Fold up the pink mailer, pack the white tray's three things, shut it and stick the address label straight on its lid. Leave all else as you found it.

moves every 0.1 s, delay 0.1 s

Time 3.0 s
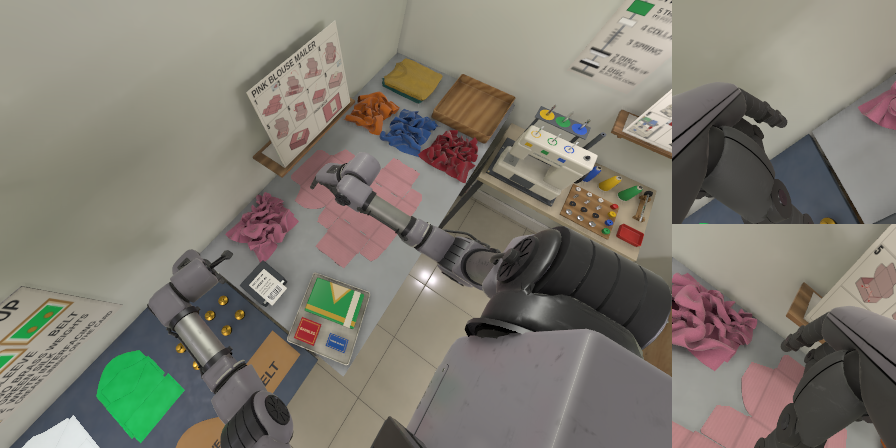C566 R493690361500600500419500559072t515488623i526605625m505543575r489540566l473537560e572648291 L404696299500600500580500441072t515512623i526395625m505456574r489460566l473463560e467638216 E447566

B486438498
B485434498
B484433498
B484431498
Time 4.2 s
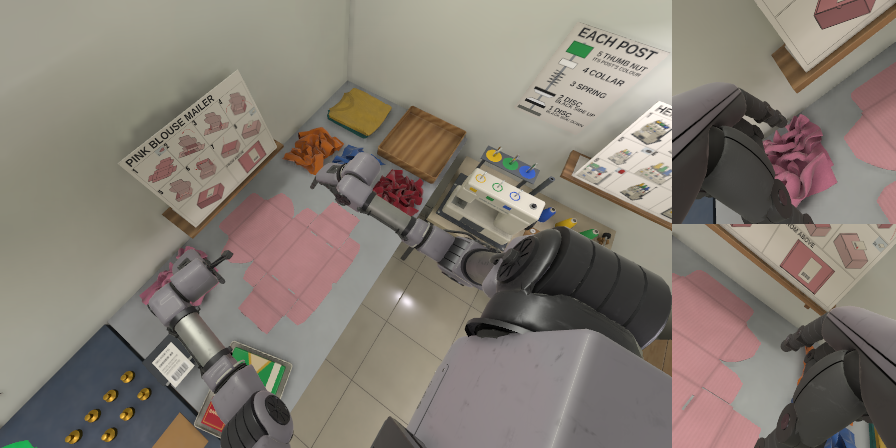C566 R493690361500600500419500559072t515488623i526605625m505543575r489540566l473537560e572647291 L404696300500600500580500441072t515512623i526395625m505456574r489460566l473463560e467638216 E447566

B487441498
B487444499
B489449499
B489454499
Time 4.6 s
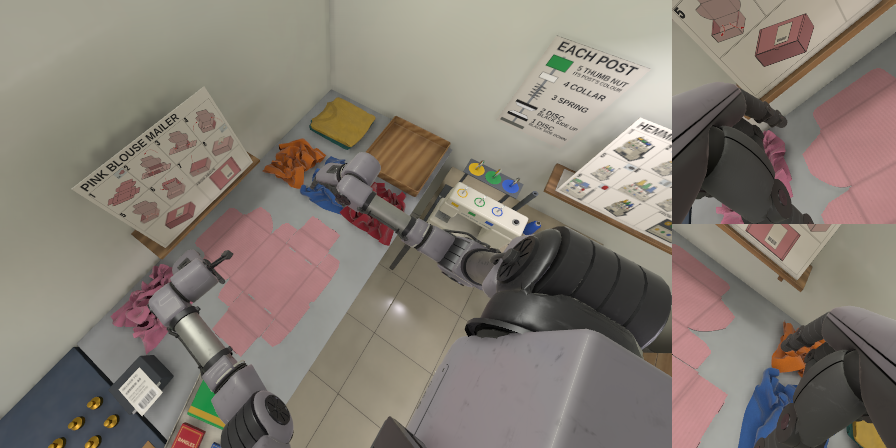C566 R493690361500600500419500559072t515488623i526605625m505543575r489540566l473537560e572647291 L404696300500600500580500441072t515512623i526395625m505456574r489460566l473463560e467638216 E447566

B491460499
B492465499
B494471499
B495478499
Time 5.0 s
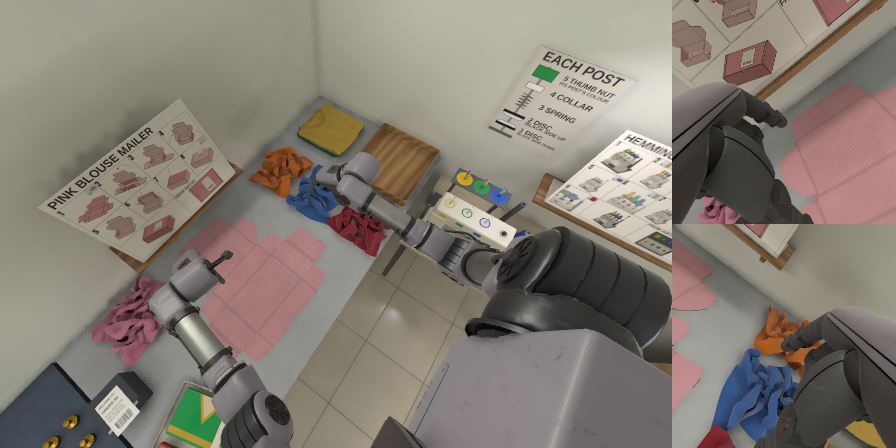C566 R493690361500600500419500559072t515488623i526605625m505543575r489540566l473537560e572647291 L405696300500600500580500441072t515512623i526395625m505456574r489460566l473463560e467638215 E447566

B496485500
B498491500
hold
hold
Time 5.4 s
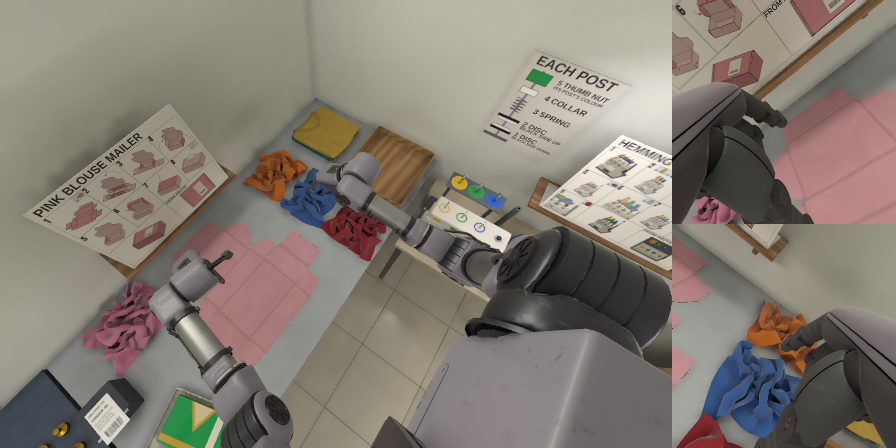C566 R493690361500600500419500559072t515488623i526605625m505543575r489540566l473537560e572647291 L405696300500600500580500441072t515512623i526395625m505456574r489460566l473463560e467638215 E447566

hold
hold
hold
hold
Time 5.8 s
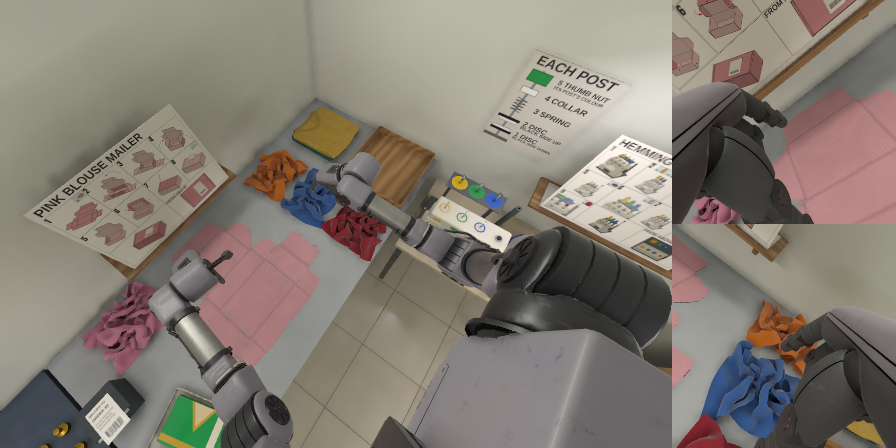C566 R493690361500600500419500559072t515488623i526605625m505543575r489540566l473537560e572647291 L404696300500600500580500441072t515512623i526395625m505456574r489460566l473463560e467638215 E447566

L497501498500499501500
L492502495501497504500
L487503492502495507500
L482503488502493509500
L476502484503491512500
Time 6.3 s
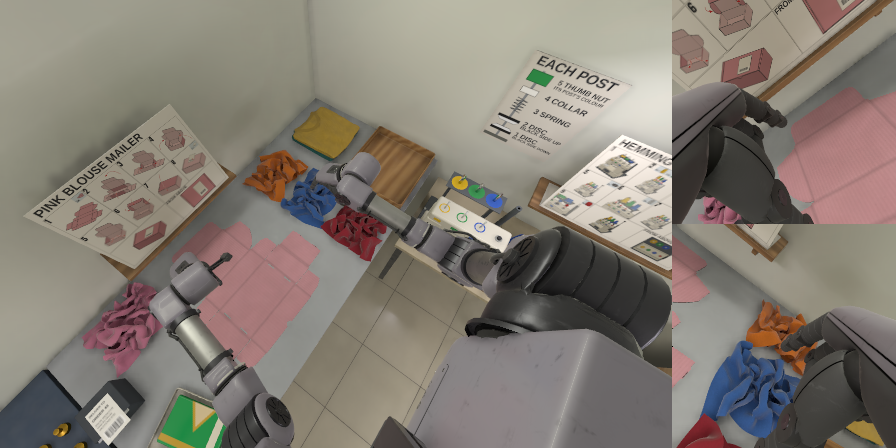C566 R493690361500600500419500559072t515488623i526605625m505543575r489540566l473537560e572647291 L400697297493600502583507445072t515512623i526395625m505456574r489460566l473463560e468640214 E447566

L472502481505491516500
L471500478506492518500
L470496476507493521500
L471492475509495523500
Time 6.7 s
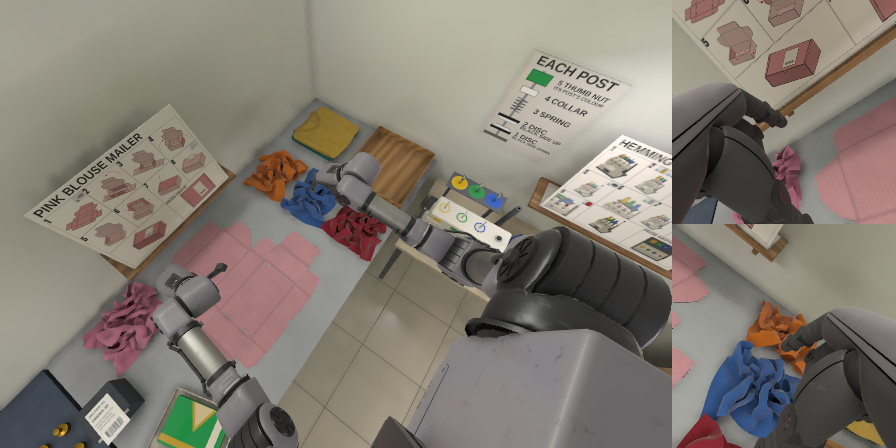C566 R493690361500600500419500559072t515488623i526605625m505543575r489540566l473537560e572647291 L387697289470595507585530457072t515512623i526395625m505456574r489460566l473463560e471644208 E447566

L476490476510499523500
L481487477510503524500
L487481480511509524500
L493473485512516522500
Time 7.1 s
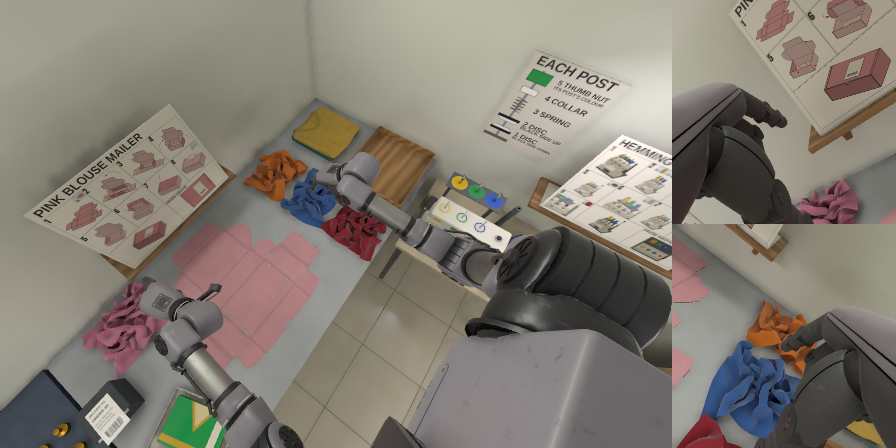C566 R493690361500600500419500559072t515488623i526605625m505543575r489540566l473537560e572647291 L377691280440578520569562463071t515512623i526395625m505456574r489460566l473463560e475648199 E447566

L497463490512523520500
L501455496511528517500e496506473
L507451498509531514500e493504476
L516453498505534509500
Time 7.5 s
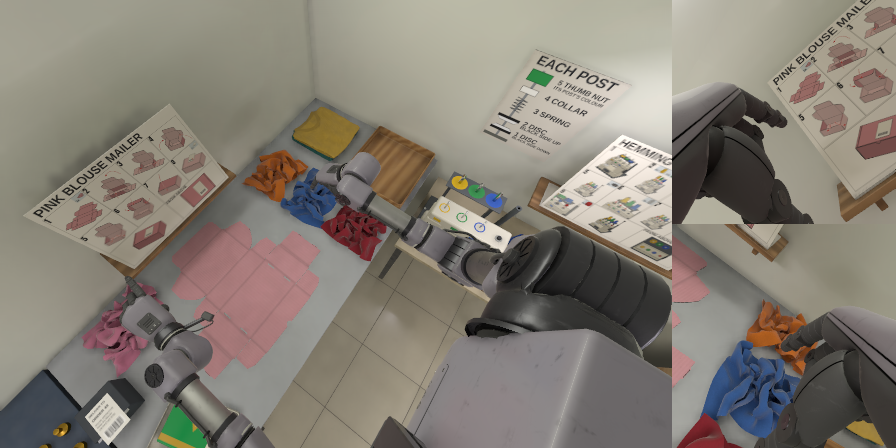C566 R493691361500600500419500559072t515488623i526605625m505543575r489540566l473537560e572648291 L376675278435554554535584458072t515512623i526395625m505456574r489460566l473463560e474651187 E447566

L521460493499534506500
L525471488494532503500
L528482483488530499500
L527491477484526497500
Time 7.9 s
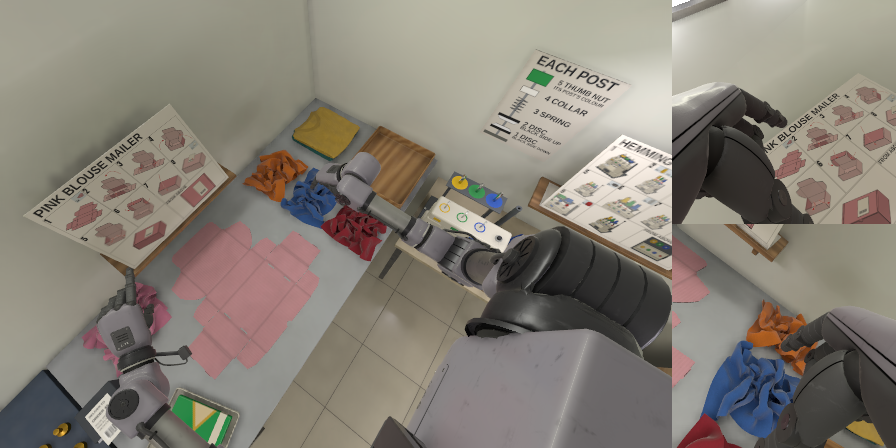C566 R493690361500600500419500559072t515488623i526605625m505543575r489540566l473537560e572647291 L386660275464553576505583444072t515512623i526395625m505456574r489460566l473463560e468651176 E447566

L525497471480522495500
L522501466478518494500
L517503464477514494500
L513504464477510494500
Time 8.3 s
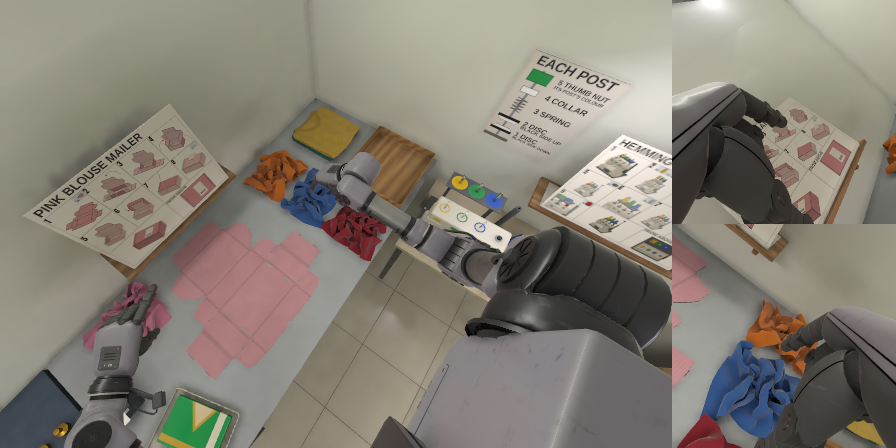C566 R493690361500600500419500559072t515488623i526605625m505543575r489540566l473537560e572647291 L398660262490576564491563423072t515512623i526395625m505456574r489460566l473463560e463650166 E447566

L510504464478507494500
L508503466480504495500
L505501470483502496500
L503500476486500497500
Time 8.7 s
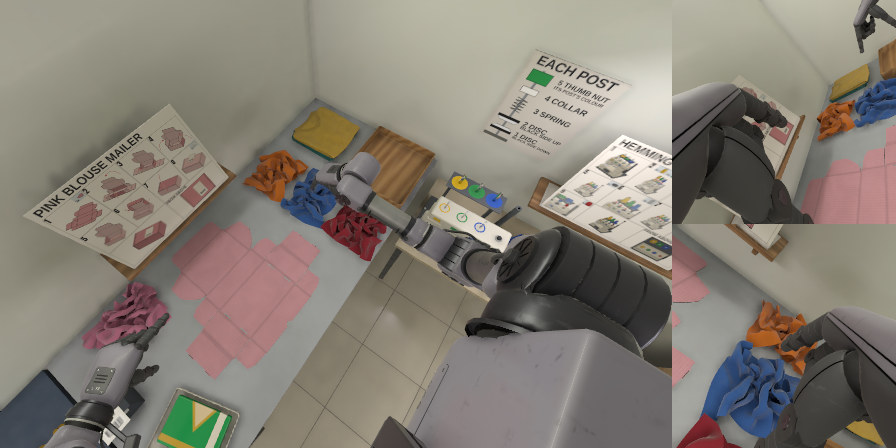C566 R493690361500600500419500559072t515488623i526605625m505543575r489540566l473537560e572647291 L402662245500593537488537408072t515512623i526395625m505456574r489460566l473463560e459648160 E447566

L502500483489500498500
L502500489493500499500
L501499495
L500500498
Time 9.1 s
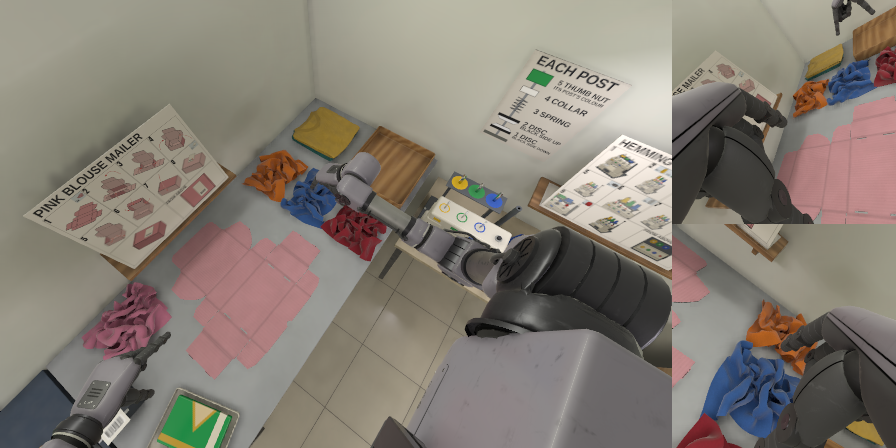C566 R493690361500600500419500559072t515488623i526605625m505543575r489540566l473537560e572647291 L403662238502597524489525404072t515512623i526395625m505456574r489460566l473463560e458647158 E447566

hold
hold
R491497491498493500500t500503501i500497501 Lt500497501i500503501
R483494482496486500500t500507501i499493501 Lt500493501i499507501
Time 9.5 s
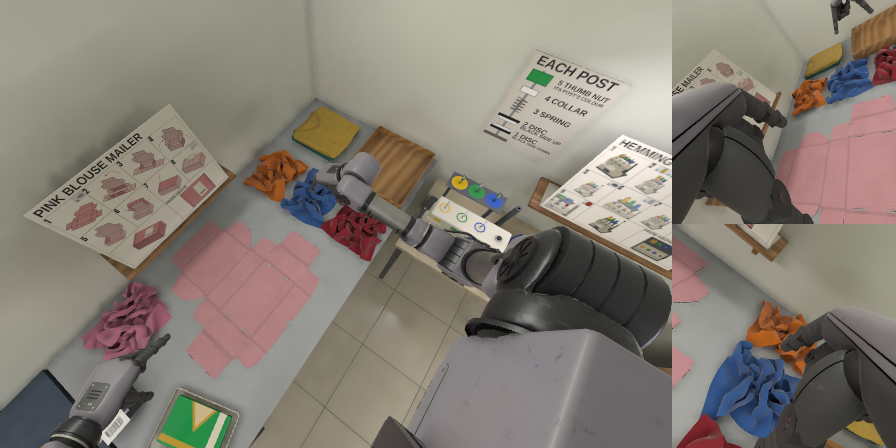C566 R492690359500600499417501556071t515488623i526605625m505543575r489540566l473537560e571648291 L403662238503597524489525404071t515512623i526395625m505456574r489460566l473463560e458647158 E447566

R479491478495483500500t500510501i499490501 Lt500490501i499510501
R480491478495482501500t500511500i499490500 Lt500489500i499510500
R481490479496482502500t500510499i499490498 Lt500490499i499510498
R482489479496482502500t500510493i499490493 Lt500490493i499510493
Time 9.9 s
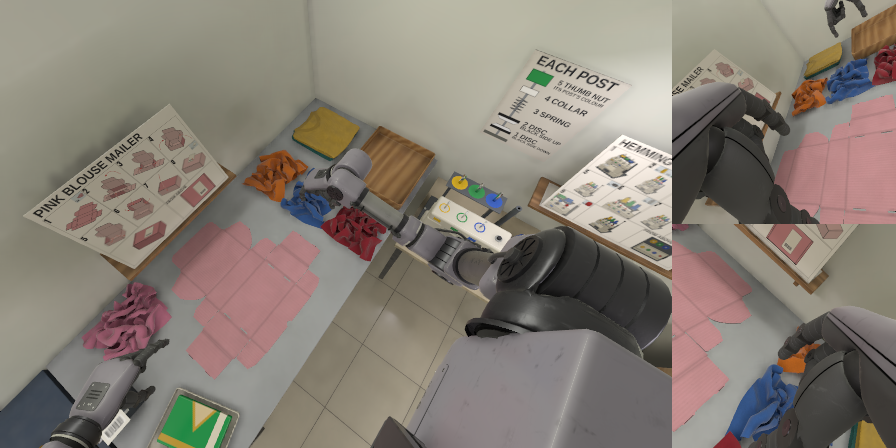C566 R483686350500600493406502533051t515501624i525591625m505543575r489540566l473537560e565648292 L403662238503597524489525404051t515499624i525409625m505456574r489460566l473463560e458647158 E447566

R483488479497482503500t500510489i499490489 Lt500490489i499510489
R484488480497482503500t500510485i499491486 Lt500490485i499509486
R485488480498482504500t500510490i499491491 Lt500490490i499509491
R485486481498483504500t500505500i500495499m500500499r500500499l500500499 Lt500495500i500504499m500500499r500500499l500500499
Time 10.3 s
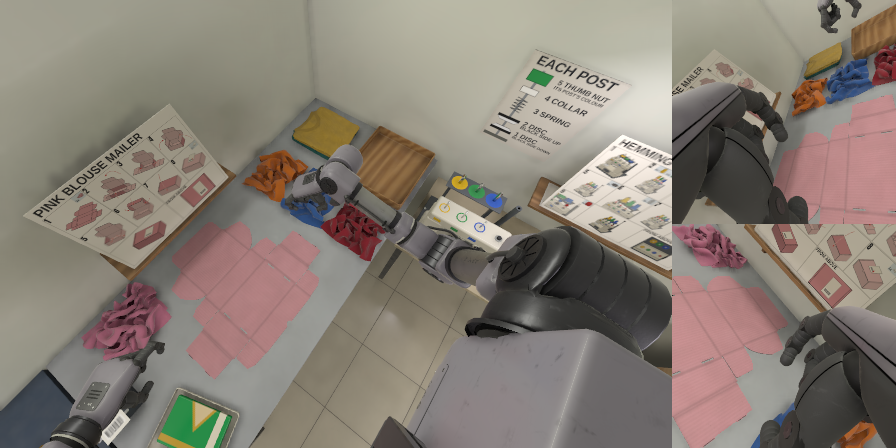C566 R476681341498599490400499507030t515515610i524577611m505543575r489540566l473537560e560648293 L403662238503597524489525404030t515485610i524423611m505456574r489460566l473463560e458647158 E447566

R487486481499483505500t500500499i500500499r500499500 Lt500500499i500500499m500501500r500500501
R487485482499482505500t500502499i500499499r500500501 Lt500498499i500501499m500500501r500500501
R488486481499482505500t501504498i500497498m500500499r500500499 Lt501496498i500504498m500500499r500500499
R488485482500483506500t501513496i499488495m500500497r500500497l500500498 Lt501488497i499511496m500500497r500500497l500500498
